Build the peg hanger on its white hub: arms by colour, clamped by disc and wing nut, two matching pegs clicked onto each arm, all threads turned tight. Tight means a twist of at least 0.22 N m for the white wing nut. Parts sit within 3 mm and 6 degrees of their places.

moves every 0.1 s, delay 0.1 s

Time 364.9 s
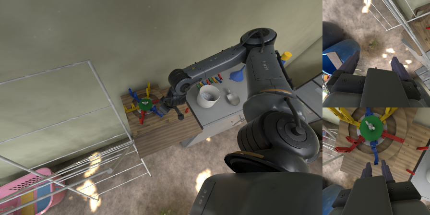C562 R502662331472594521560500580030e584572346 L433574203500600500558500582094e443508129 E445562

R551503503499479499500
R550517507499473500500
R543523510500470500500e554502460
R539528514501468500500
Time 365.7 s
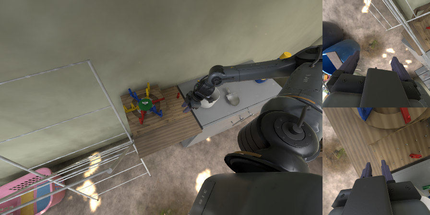C562 R539678340467594493481500598030e622572324 L433574203500600500558500582094e442508129 E445562

R519526520500483500500
R510519516500490500500
R504512510
R501507505
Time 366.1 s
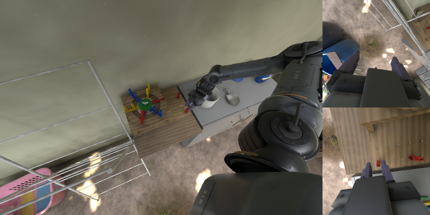C562 R546689348468594486460500592030e616572329 L433574203500600500558500582094e443508129 E445562

hold
hold
hold
R500508500500502500500
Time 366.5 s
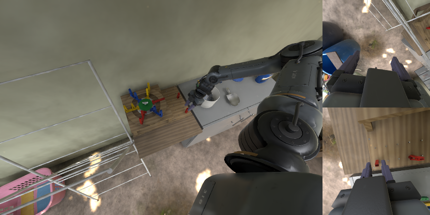C562 R546690349469594486460500592030e615572330 L433574203500600500558500582094e443508129 E445562

R500517500500503500500
R500521500
R500519500
R500514500
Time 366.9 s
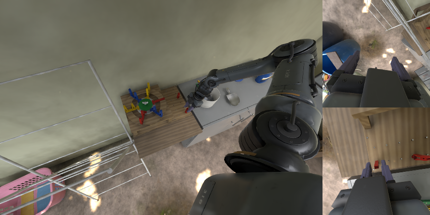C562 R546697349468594487462500593030e612573333 L433574203500600500558500582094e443508129 E445562

R501508500500501500470
R500503500
hold
hold
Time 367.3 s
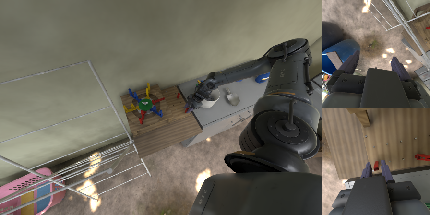C562 R546700349468594487463500593022e609574335 L433574203500600500558500582094e443508129 E445562

hold
hold
R500499500
R500494500
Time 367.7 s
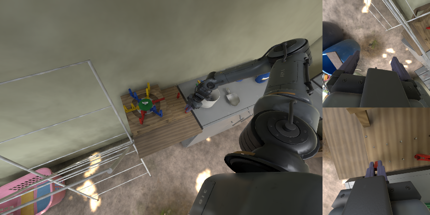C562 R546700349468594487463500593011e609574335 L433574203500600500558500582094e443508129 E445562

R499486500
R498476500
R493468502
R479463505
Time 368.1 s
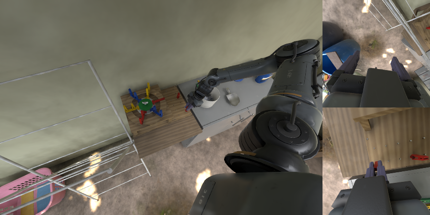C562 R546692349468594487463500593011e613573332 L433574203500600500558500582094e443508129 E445562

R463461509500499500500
R452465511
R446472513
R444477513500499500500
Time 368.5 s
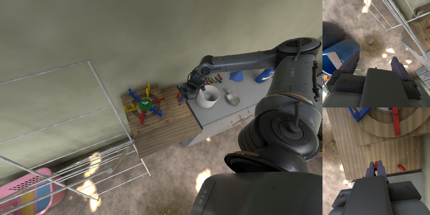C562 R529676353468594487463500593011e611572333 L433574203500600500558500582094e443508129 E445562

R443480513
R444483513500499500500
R448487512
R457492510
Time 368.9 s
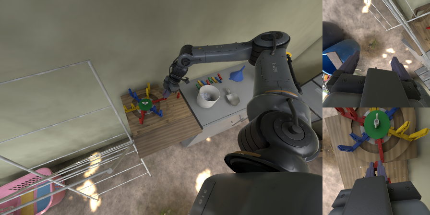C562 R504668359468594486461500592011e593573343 L433574203500600500558500582094e443508129 E445562

R467497508
R480502505
R491505502
R498504501
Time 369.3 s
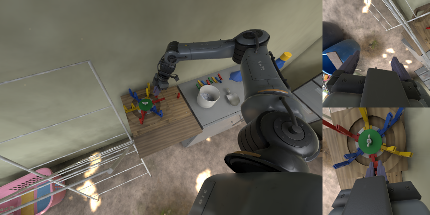C562 R492667362468594486461500592011e579574347 L433574203500600500558500582094e443508129 E445562

hold
hold
hold
R502502494
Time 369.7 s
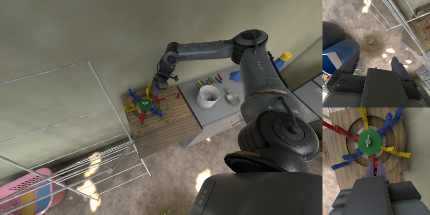C562 R491668362468594487461500592011e578574348 L433574203500600500558500582094e443508129 E445562

R504503490
R504505491
R502505494
R501506497
